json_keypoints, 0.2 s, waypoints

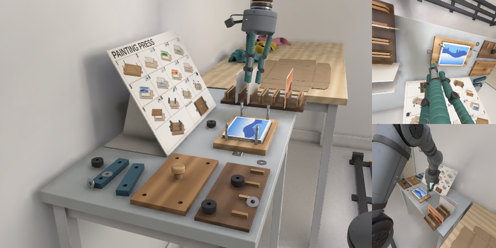R 588 254 136, 5 22 -97, -79 61 10, 26. Base. Camera 372 1311 416, 35 -86 -37, -93 -37 -2
{"arm": {"points": [582.5, 227.5, 252.6, 606.2, 240.1, 133.4, 569.9, 267.9, 138.0]}, "base": [0.0, 0.0, 0.000]}

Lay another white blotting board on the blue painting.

{"arm": {"points": [603.2, 184.1, 266.2, 626.3, 185.9, 146.2, 593.4, 218.0, 149.2]}, "base": [0.0, -0.1, 0.000]}
